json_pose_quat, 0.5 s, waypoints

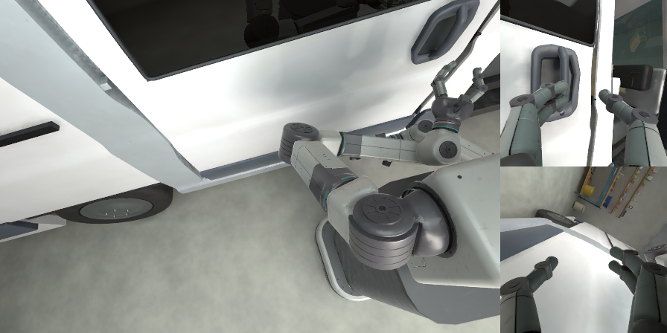R 343 94 890, 7 99 -13, -48 15 86, 76, tips 0 -47 146, 12 46 146, -12 46 147. L 378 -167 1202, 80 -55 25, -57 -82 2, 45, tips 0 31 145, 12 -31 146, -12 -31 146. Camera -10 424 1854, 39 6 -92, -22 -96 -15
{"right": {"position": [0.343, 0.094, 0.890], "rotation": [0.188, -0.166, 0.733, 0.632], "gripper": 0.076, "thumb": [0.000, -0.047, 0.146], "index": [0.012, 0.046, 0.146], "middle": [-0.012, 0.046, 0.147]}, "left": {"position": [0.378, -0.167, 1.202], "rotation": [0.242, 0.585, -0.177, 0.754], "gripper": 0.045, "thumb": [0.000, 0.031, 0.145], "index": [0.012, -0.031, 0.146], "middle": [-0.012, -0.031, 0.146]}}

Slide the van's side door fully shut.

{"right": {"rotation": [0.188, -0.167, 0.733, 0.632], "thumb": [0.000, -0.047, 0.145]}, "left": {"position": [0.376, -0.165, 1.204], "rotation": [0.242, 0.584, -0.177, 0.754]}}
